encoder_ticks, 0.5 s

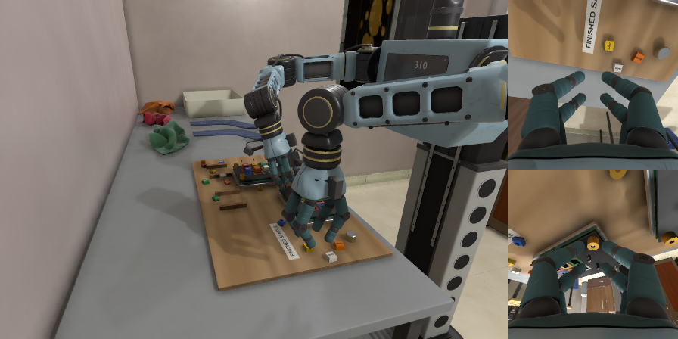R joints 86 28 -97 93 -72 79 3, 408 -38 61, -32 19 -93, -52 -85 0, 22, tips 18 -19 131, 19 20 131, -19 19 131, -19 -19 131. L joints 104 53 -111 105 -85 78 -121, 472 233 92, 0 0 -100, -99 -16 0, 22, tips 19 19 131, 19 -19 131, -19 -19 131, -19 19 131. Torso joints 649. Base. Camera 693 629 403, -25 -89 -39, -96 27 0
3027,2370,942,3107,1226,2952,2083,22,18,-19,131,19,20,131,-19,19,131,-19,-19,131,3231,2655,785,3240,1084,2939,667,22,19,19,131,19,-19,131,-19,-19,131,-19,19,131,649,0,0,2048

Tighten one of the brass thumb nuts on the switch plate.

3049,2209,903,3008,1136,3157,1363,23,18,-20,131,19,20,131,-19,18,131,-19,-18,131,3225,2654,782,3240,1079,2932,667,21,19,19,131,19,-19,131,-19,-19,131,-19,18,131,654,0,0,2048
